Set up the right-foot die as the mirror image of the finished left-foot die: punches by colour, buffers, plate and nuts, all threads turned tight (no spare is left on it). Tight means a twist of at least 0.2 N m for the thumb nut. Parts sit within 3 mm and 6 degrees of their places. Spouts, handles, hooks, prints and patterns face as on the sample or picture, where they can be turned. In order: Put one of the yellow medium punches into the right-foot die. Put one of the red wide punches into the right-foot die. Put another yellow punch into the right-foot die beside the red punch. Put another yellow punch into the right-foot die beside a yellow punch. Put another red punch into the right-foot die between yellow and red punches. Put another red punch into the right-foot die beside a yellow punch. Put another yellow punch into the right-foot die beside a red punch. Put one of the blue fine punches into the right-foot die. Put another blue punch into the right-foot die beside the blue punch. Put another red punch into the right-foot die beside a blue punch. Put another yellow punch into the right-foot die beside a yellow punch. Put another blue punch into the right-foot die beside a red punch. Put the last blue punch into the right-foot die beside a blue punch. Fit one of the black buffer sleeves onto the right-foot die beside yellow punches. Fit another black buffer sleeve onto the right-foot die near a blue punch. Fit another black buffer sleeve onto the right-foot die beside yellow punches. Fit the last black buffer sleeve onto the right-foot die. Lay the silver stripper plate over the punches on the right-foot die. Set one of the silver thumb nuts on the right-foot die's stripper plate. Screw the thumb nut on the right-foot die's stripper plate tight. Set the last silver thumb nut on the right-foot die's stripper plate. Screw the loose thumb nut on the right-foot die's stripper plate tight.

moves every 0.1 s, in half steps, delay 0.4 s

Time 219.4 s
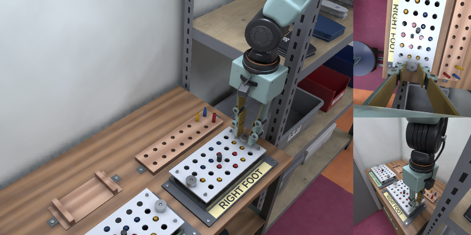C542 R553688442500600500415500552037e605501415

R500500500500418500500
R500500500500418500500
R500500500500418500500
R500500500500418500500
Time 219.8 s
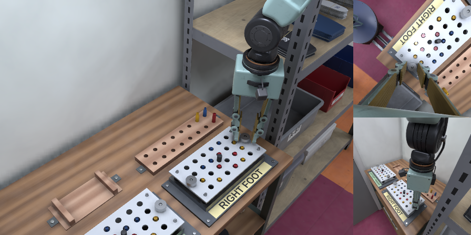C542 R553688442500600499400500500037e605501415

R500500500500416500500
R500500500500416500500
R500500500500418500500
R500500500500418500500
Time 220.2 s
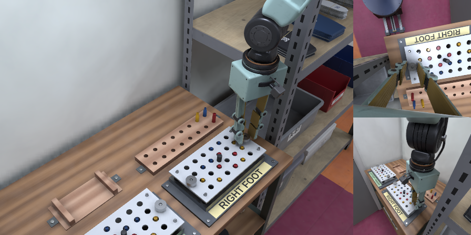C542 R553688442500600499418500442037e605501415

R500500500501418502500
R500500500501418502500
R500500500500418500500
R500500500500418500500
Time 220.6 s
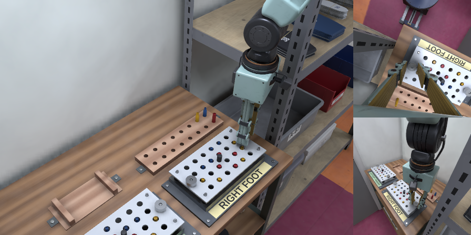C542 R553688442500600500467500405037e604501415

R500500500500416500500
R500500500500418500500
R500500500500418500500
R500500500500418500500
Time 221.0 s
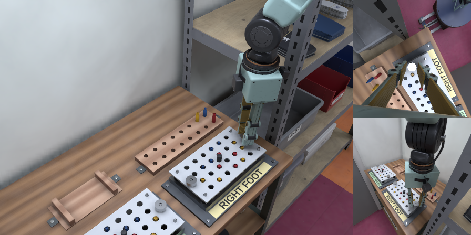C542 R553688442500600500536500407037e605501414

R500500500500418500500
R500500500500418500500
R500500500500416500500
R500500500500416500500
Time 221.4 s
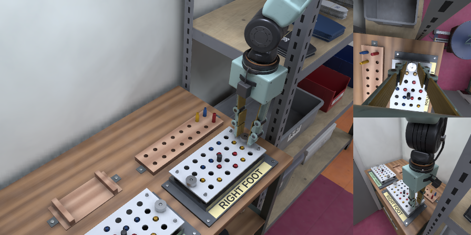C542 R553688442500600500584500445037e605501414

R500500500500418500500
R500500500500418500500
R500498500500418500500
R500500500500436500500
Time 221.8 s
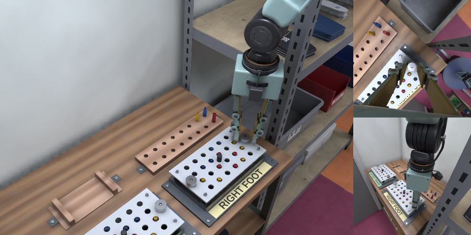C542 R553688442500600500600500504037e605501414

R500500500500470500500
hold
hold
R500500500500500500500
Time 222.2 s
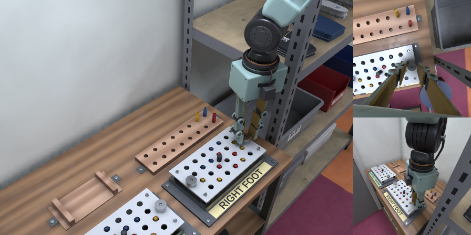C542 R553687442500600500584500554037e605501414

hold
hold
hold
hold
R500502500
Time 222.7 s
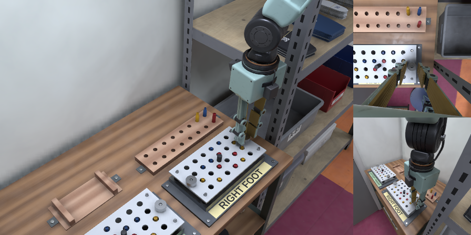C542 R553688442500600500580500560037e605501414

hold
hold
hold
R500500500500500500486
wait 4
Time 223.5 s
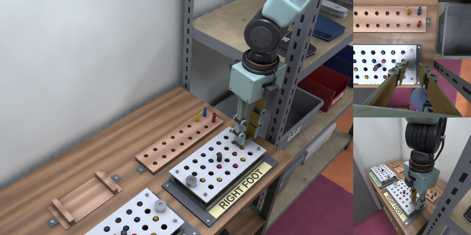C542 R553688442500600500580500560037e604501414

hold
R500500500500502500494
R500500500500516500500
R500500500500534500500
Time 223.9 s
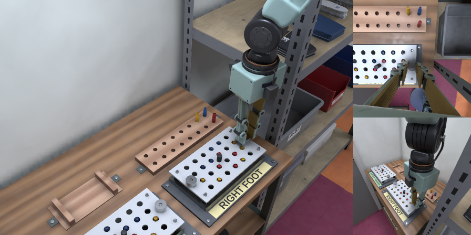C542 R553688442500600500580500560027e604501414

R500500500500556500500
R500500500500572500500
R500500500500564500500
R501500502500544500500
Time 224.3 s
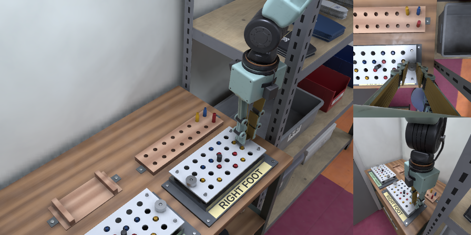C542 R553688442500600500587500550026e604501414

R501500502500530500500
R501500502500526500500
R500500500500526500500
R500500500500526500500
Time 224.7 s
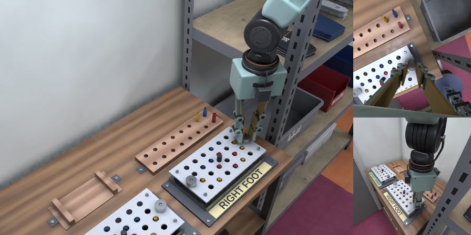C542 R552688442500600500599500511026e604501414

R501500502500528500500
R501500502500544500500
R501500502500566500500
R501500502500578500500
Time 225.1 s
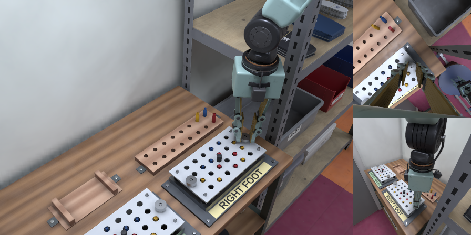C542 R552688442500600500600500490026e604501414

R501500502500582500500
R501500502500582500500
R501500502500582500500
R501500502500582500500
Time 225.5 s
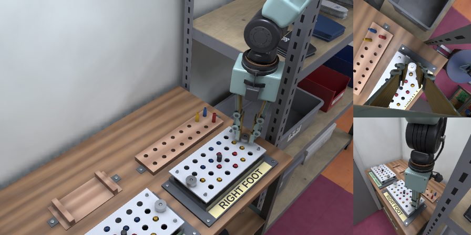C542 R552688442500600500584500446026e604501415

R503500500500584500500
R503500500500584500500
R503500500500582500500
R503500500500582500500
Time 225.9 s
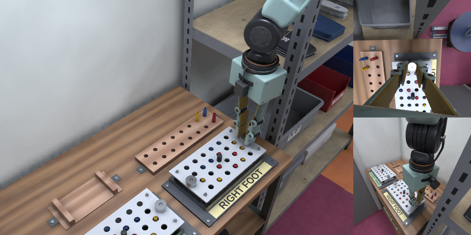C542 R552688442500600500545500411026e604501415

R502500499500576500500
R502500499500556500500
R502500499500536500500
R502498499500528500500
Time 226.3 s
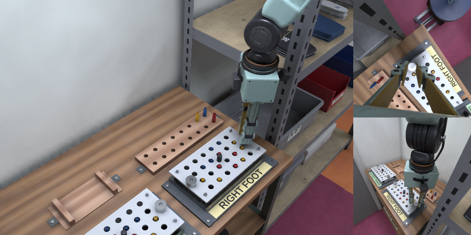C542 R552688442500600500477500403026e604501415

R502498499500528500500
R502498499500528500500
R502498499500526500500
R502498499500534500500
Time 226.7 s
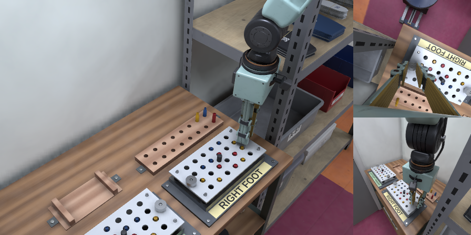C542 R552688442500600500448500414026e604501415

R502498499500556500500
R502498499500576500500
R502498499500582500500
R502498499500582500500
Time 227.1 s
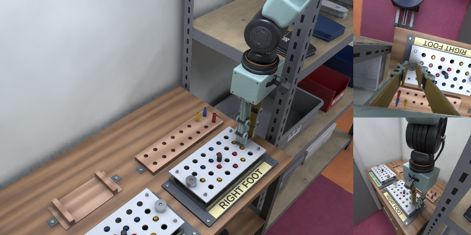C542 R552688442500600500431500427026e604501415

R502498499500582500500
R502498499500582500500
R502498499500582500500
R500498497500584500500
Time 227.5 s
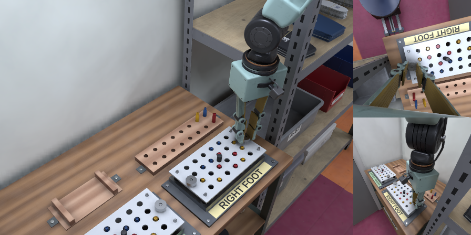C542 R552688442500600500403500474026e604501415

R499498498500578500500
R500498500500558500500
R500498500500536500500
R500498500500528500500
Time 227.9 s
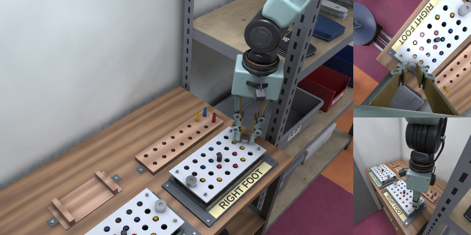C542 R553688442500600500406500535026e604501415

R499498498500526500500
R499498498500526500500
R499498498498526501500
R500498500500532500500
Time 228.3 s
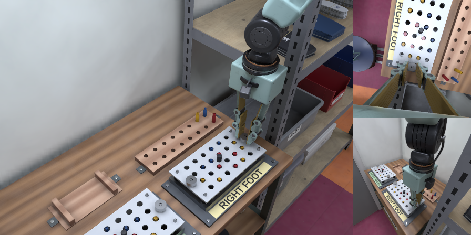C542 R553688442500600500427500568026e604501415

R500498500500552500500
R500498500498572501500
R499498498500580500500
R499498498500584500500
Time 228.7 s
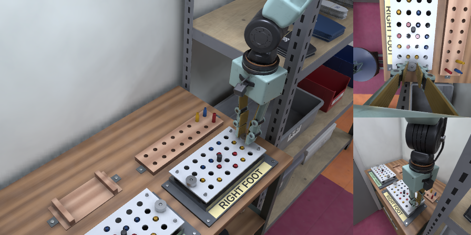C542 R553688442500600500442500582026e604501414

R500498500498564501500
R500498500500532500500
hold
hold
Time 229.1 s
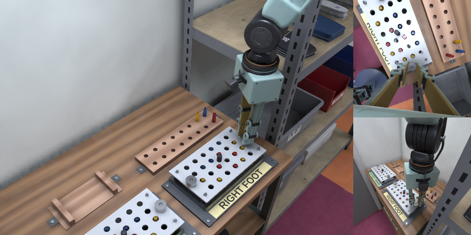C542 R553688442500600500491500600026e604501415

hold
hold
hold
R500496500
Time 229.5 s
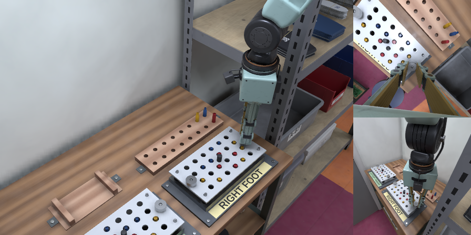C542 R553688442500600500514500599026e604501414

hold
hold
R500496500500500500510
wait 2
R500498500
R500502500500492500500
R500502500500476500500
R500502500500456500500
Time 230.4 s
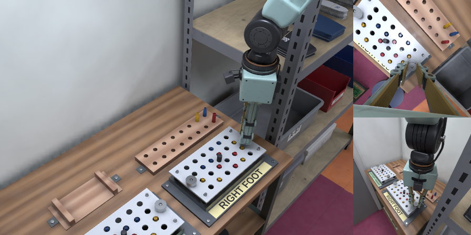C542 R553688442500600500513500599037e605501414

R500502500500436500500
R500500500500422500500
R500500500500418500500
R500500500500418500500
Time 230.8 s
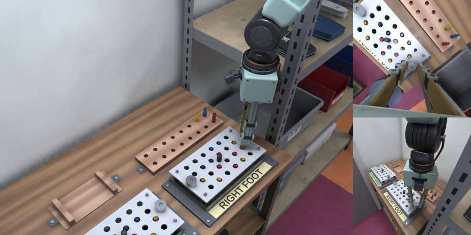C542 R553688442500600500501500600037e604501414

R500500500500418500500
R500500500500420500500
R500500500500420500500
R500500500500418500500
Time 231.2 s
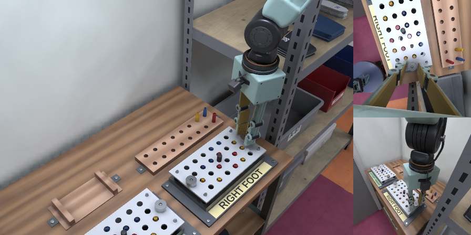C542 R553688442500600500440500580037e604501414

R500500500500418500500
R500500500500418500500
R500500500499418498500
R500500500499420498500
